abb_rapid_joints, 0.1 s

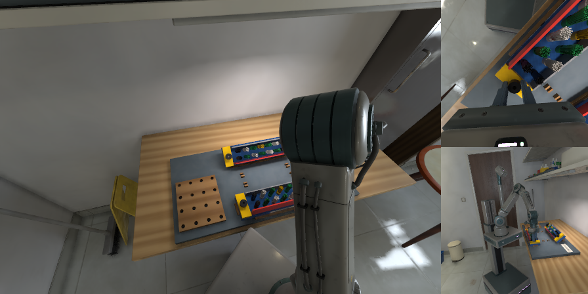R joints -63 36 -62 122 44 48 141, 462 98 76, 0 0 -100, -24 97 0, 27. Torso joints 483. Base. Head 40 50. Camera -18 199 670, 49 41 -77, 64 -77 0
MoveAbsJ [-62.9,35.9,-61.7,121.7,43.7,48.3,140.5], vmax, fine, tool0;
g_MoveTo 26.6;
Set_torso [483.2];
Set_base [0.0,0.0,0.0];
Set_head [40.0,50.2];

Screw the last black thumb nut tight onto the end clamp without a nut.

MoveAbsJ [-63.4,36.5,-62.2,121.7,44.5,48.7,143.4], vmax, fine, tool0;
g_MoveTo 1.0;
